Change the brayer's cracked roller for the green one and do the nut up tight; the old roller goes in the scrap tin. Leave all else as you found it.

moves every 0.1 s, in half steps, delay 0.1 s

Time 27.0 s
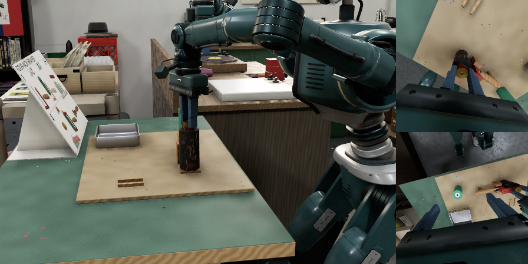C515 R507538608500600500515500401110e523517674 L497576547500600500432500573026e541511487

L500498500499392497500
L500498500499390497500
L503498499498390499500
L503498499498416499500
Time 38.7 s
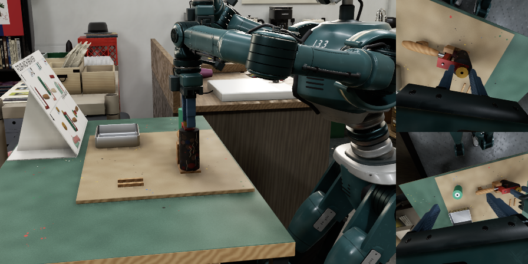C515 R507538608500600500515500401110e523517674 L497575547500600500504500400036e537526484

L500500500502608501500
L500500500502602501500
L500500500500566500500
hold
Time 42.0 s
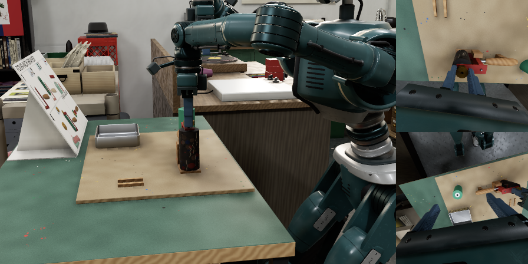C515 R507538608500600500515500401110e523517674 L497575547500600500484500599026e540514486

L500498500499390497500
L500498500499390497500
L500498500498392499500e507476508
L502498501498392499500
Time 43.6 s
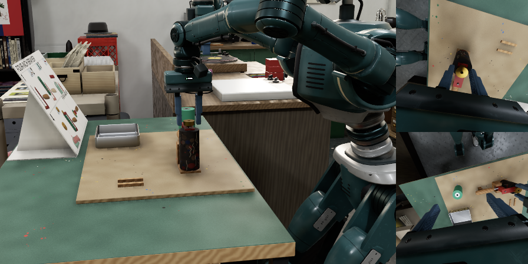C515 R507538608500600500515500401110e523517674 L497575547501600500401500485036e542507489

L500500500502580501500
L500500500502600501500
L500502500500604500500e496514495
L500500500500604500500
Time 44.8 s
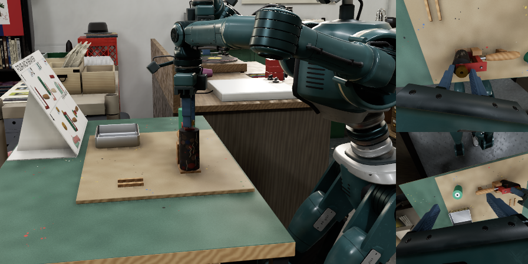C515 R507538608500600500515500401110e523517674 L497575547500600500535500594036e539518485

L500500500500606500500
L500500500500606500500
L500500500502604501500
L500502500502604501500e499508497
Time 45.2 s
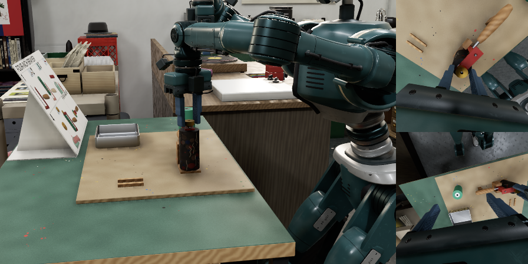C515 R507538608500600500515500401110e523517674 L497575547500600500590500543036e539521484

L500500500500604500500
L502500501500604500500
L500500500502598501500
L500502500502562501500
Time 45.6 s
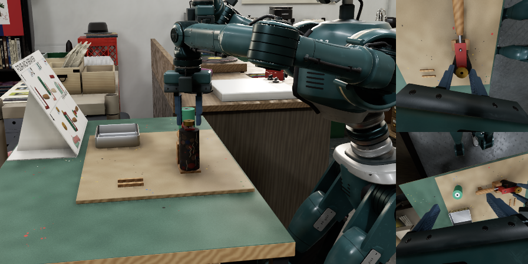C515 R507538608500600500515500401110e523517674 L497575547501600500595499470036e538523484

L500500500500524500500
hold
hold
L500500500500498500480
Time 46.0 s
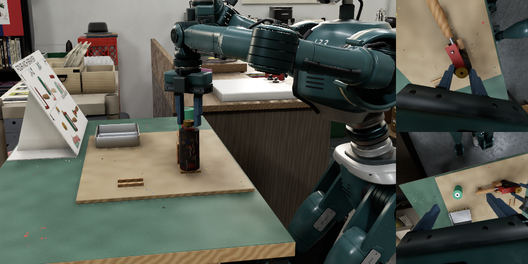C515 R507538608500600500515500401110e523517674 L497575547500600500588500452036e538524484

hold
hold
hold
L500500500500494500500
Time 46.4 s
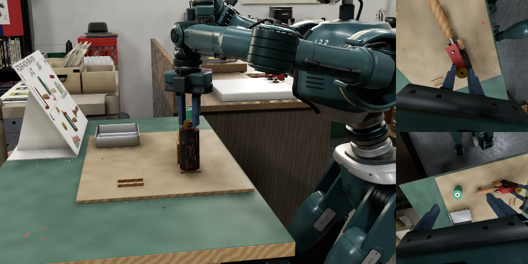C515 R507538608500600500515500401110e523517674 L497575547500600500588500453027e538524484

L500500500500458500500
L500500500500418500500
L500500500498396499500e502484504
L500500500498394499500
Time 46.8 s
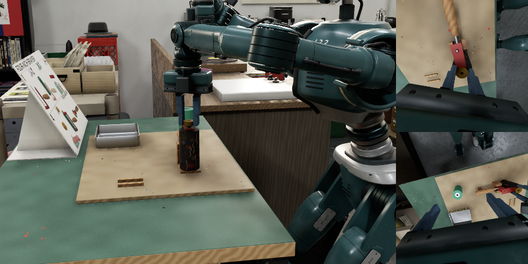C515 R507538608500600500515500401110e523517674 L497575547500600500599500490027e538522484

L500500500498394499500
L500500500498392499500
L502500501498392499500
L502500501499394497500e505480503
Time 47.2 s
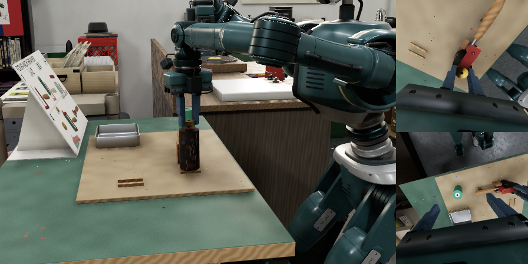C515 R507538608500600500515500401110e523517674 L497575547500600500578500562027e539520485

L502500501501392498500
L502500501501392498500
L502500501499392497500
L502500501499394497500
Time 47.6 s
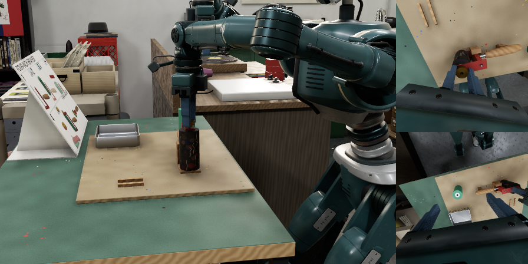C515 R507538608500600500515500401110e523517674 L497575547499600500512500599027e540516485

L500500500501394498500
L500500500500392500500
L500500500498392499500e505478507
L500500500498394499500
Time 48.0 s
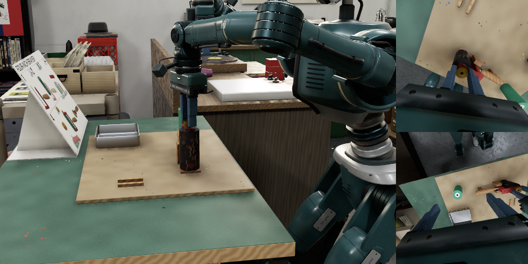C515 R507538608500600500515500401110e523517674 L497575547500600500439500579027e541512486

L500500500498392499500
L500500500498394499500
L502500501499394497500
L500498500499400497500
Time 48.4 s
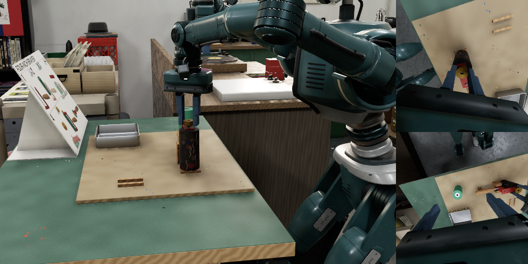C515 R507538608500600500515500401110e523517674 L497575547500600500401500514027e542508488

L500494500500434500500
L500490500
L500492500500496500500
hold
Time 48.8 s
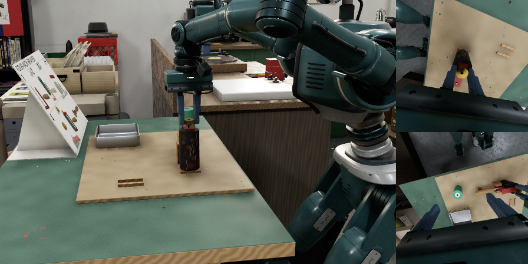C515 R507538608500600500515500401110e523517674 L497574547500600500403500475027e542506488

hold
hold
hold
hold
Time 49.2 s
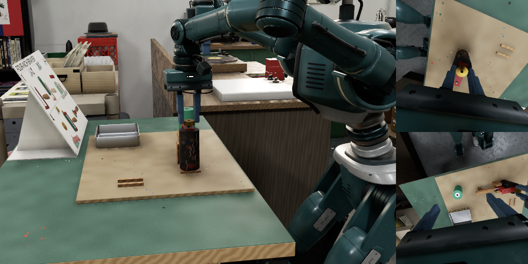C515 R507538608500600500515500401110e523517674 L497574547500600500403500475027e542506489

L500488500
L505478496e510484499
L521468475500502500500
L541468452500504500500
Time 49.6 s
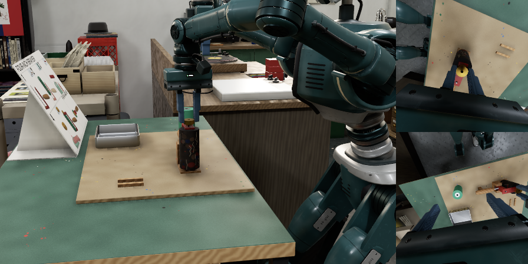C515 R507539608500600500515500401110e523517674 L498572547500600500403500476026e545504487

L556480431500506500500
L561500426500506500500
L552532438501506498500
L541562452499506497500
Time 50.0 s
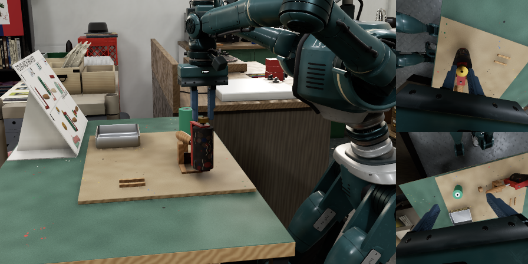C515 R507538608500600500515500401110e523517674 L509571533499600500402499479026e555505472

L529586470499506497500
L522610478498506496500
L516632484498506492500
L497500498501500498500
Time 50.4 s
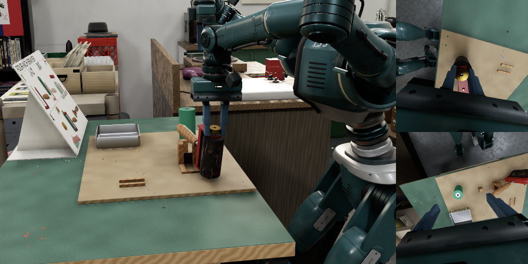C515 R507538608500600500515500401110e523517674 L512577529496600501402497482026e558508469

hold
hold
hold
hold
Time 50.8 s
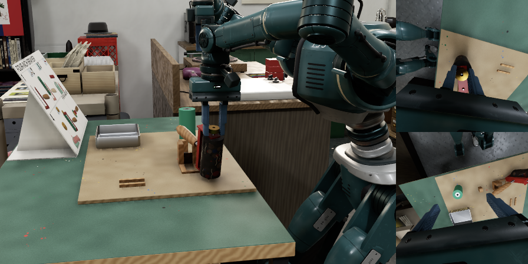C515 R507538608500600500515500401110e523517674 L512577529497600502402497482026e558508468

hold
L498498499500500500500
L498496499
L500492500
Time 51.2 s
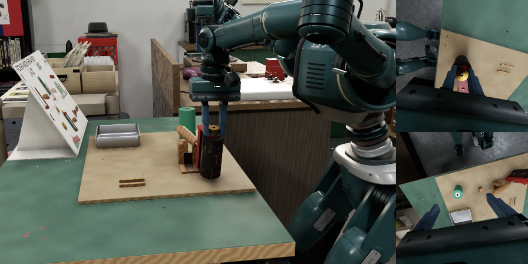C515 R507538608500600500515500401110e523517674 L512577529497600502402498482026e558508469

L500490500
hold
hold
hold
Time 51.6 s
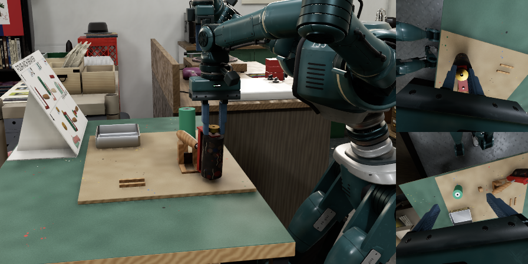C515 R507538608500600500515500401110e523517674 L512576528497600501402498482026e558508469

L499494502
L499492502
L499484502
L499474502
L494470506500506500500
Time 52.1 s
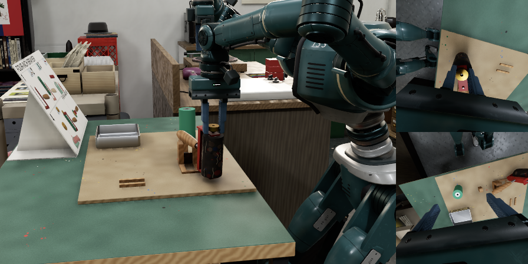C515 R507538608500600500515500401110e523517674 L511574529497600501402498482026e558507469

L488474509497512501500
L482482515497516501500
L477490519498518499500
L476496521498518499500
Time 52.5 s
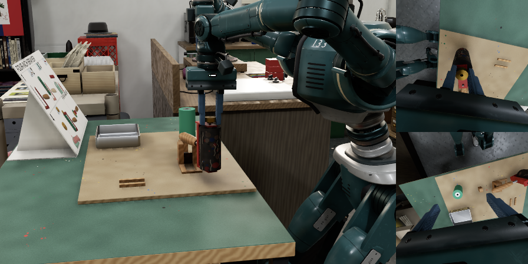C515 R507538608500600500515500401110e523517674 L509570531498600499400498491026e555506473

L475496520500518500500
L475496520500518500500
L476496518498518499500
L476496518497518501500
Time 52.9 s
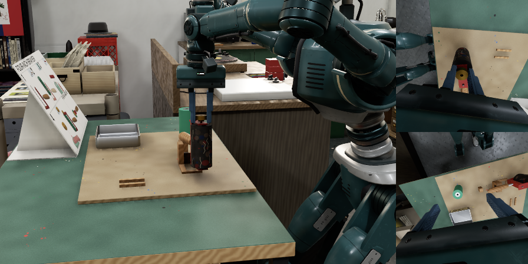C515 R507538608500600500515500401110e523517674 L503570535499600498400499504026e549506478

L477496519499516502500
L481496517500514500500
L485494514500512500500
hold
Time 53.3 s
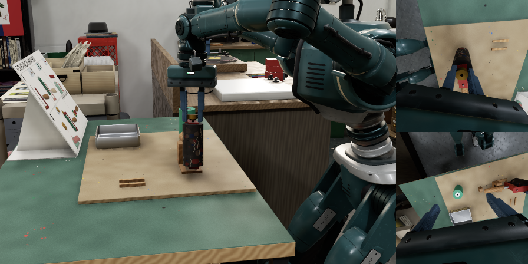C515 R507538608500600500515500401110e523517674 L499571539500600496401500516026e546507483

hold
L500496500
hold
hold
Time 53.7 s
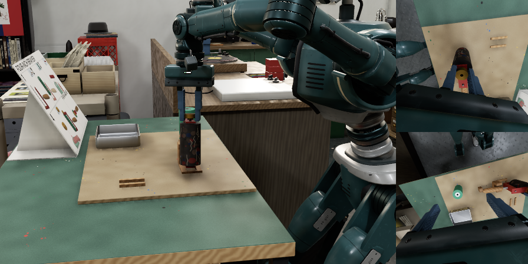C515 R507538608500600500515500401110e523517674 L498571539499600496402500517026e545507483

L501498505503498499500
L501500510504496498500
L501500514504496498500
L501500514504496498500
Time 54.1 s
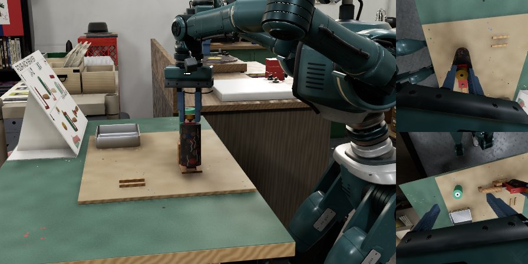C515 R507538608500600500515500401110e523517674 L498571541501600497401501515026e544507484

L502500513504496498500
L500500512504498498500
L500498507
hold
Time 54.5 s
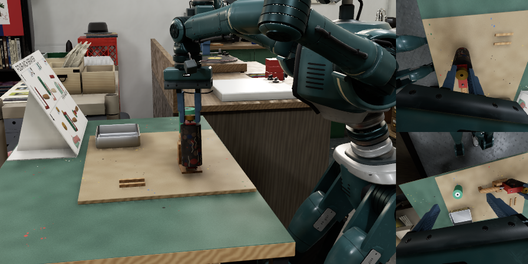C515 R507538608500600500515500401110e523517674 L498572543503600498401503514026e543508485

hold
hold
L499496502
L499498506503498499500
L499500509504498500500
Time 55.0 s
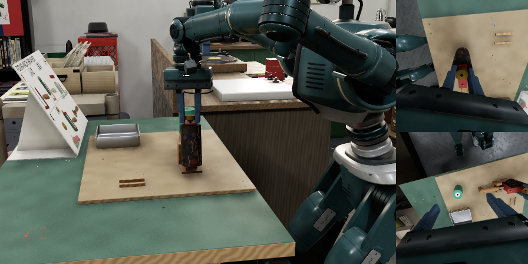C515 R507538608500600500515500401110e523517674 L498573543503600499401503513026e543508485

L500500512504498500500
L500500512506500501500
L500494500502500501500
L500494500502500501500
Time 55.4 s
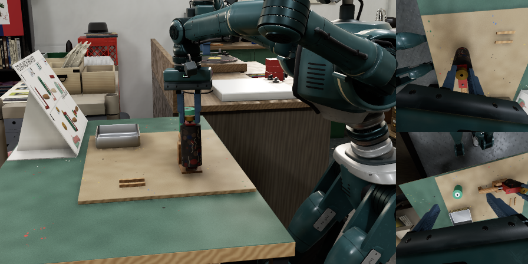C515 R507538608500600500515500401110e523517674 L498573544502600501401502513026e543509485

hold
L502496501
hold
hold
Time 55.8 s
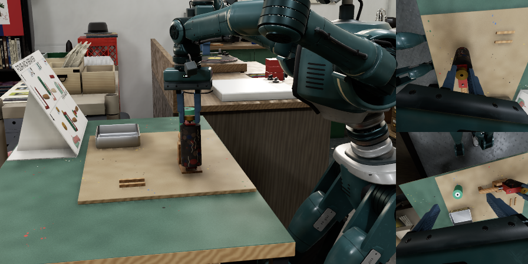C515 R507538608500600500515500401110e523517674 L498573544502600501401502512026e543509485

L502494501503502499500
L503494502
L503496502503500499500
hold
hold
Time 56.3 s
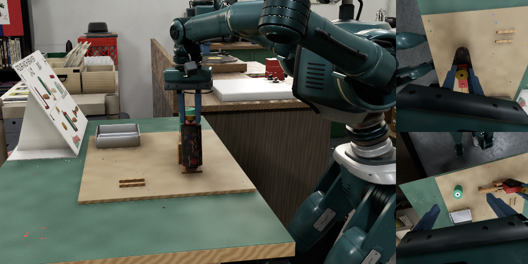C515 R507538608500600500515500401110e523517674 L498573544503600502401502513026e543509485

L500494500
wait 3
L499496502
L500496504503500499500
L500496504504500500500
L499498506
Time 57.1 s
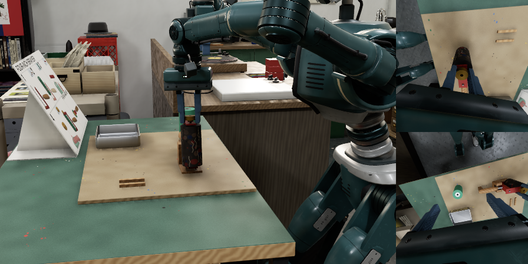C515 R507538608500600500515500401110e523517674 L498573545503600503401503513026e543509485

L500498507504500500500
L499498509504500500500
L499498509504500500500
L499500511506500501500
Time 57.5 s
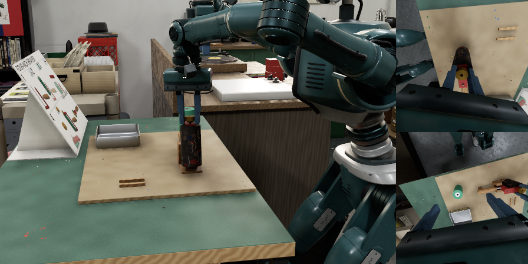C515 R507538608500600500515500401110e523517674 L498574546503600505401502513026e543510485

L499500511
L500498507504500500500
hold
L501496503
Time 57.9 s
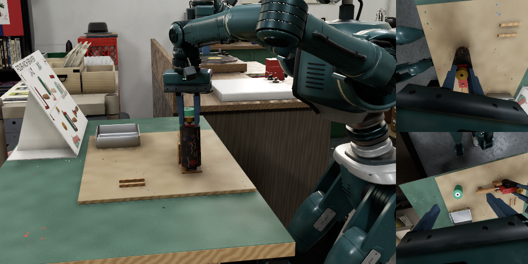C515 R507538608500600500515500401110e523517674 L498574548503600507401502513026e542511485

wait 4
L501496503502500501500
L500498504504500500500
L501500503506500501500
L500502500
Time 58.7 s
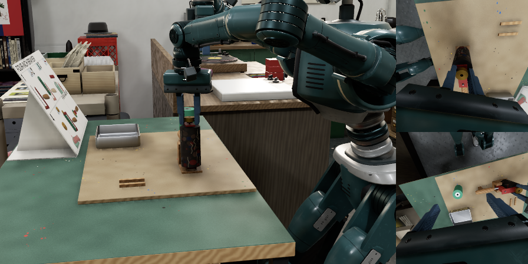C515 R507538608500600500515500401110e523517674 L497575548502600508401501513026e542511484

L500502500504500500500
L500502500504500500500
L501504498506500501500
L502508497506500501500
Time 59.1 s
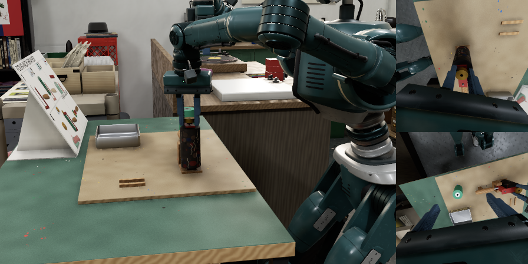C515 R507538608500600500515500401110e523517674 L498575548502599511401500513026e543512483

L501510494504500500500
L498496499
hold
hold
